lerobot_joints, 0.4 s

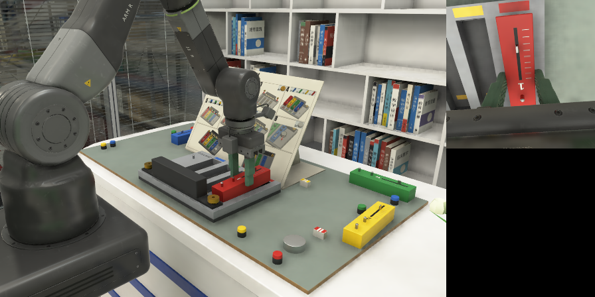R joints -6 46 103 0 28 7, 494 -16 72, 5 1 -100, -1 -100 -1, 40. Torso joints 449. Base. Camera -123 -640 465, 63 70 -34, 74 -67 -1
{"j1.pos": -6.5, "j2.pos": 45.7, "j3.pos": 103.2, "j4.pos": 0.1, "j5.pos": 28.0, "j6.pos": 6.8, "grip.pos": 36, "t1.pos": 448.9, "forward.pos": 0.0, "left.pos": 0.0, "turn_left.pos": 0.0}

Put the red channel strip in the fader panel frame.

{"j1.pos": -6.6, "j2.pos": 47.6, "j3.pos": 101.4, "j4.pos": -0.2, "j5.pos": 30.2, "j6.pos": 7.2, "grip.pos": 0, "t1.pos": 449.0, "forward.pos": 0.0, "left.pos": 0.0, "turn_left.pos": 0.0}
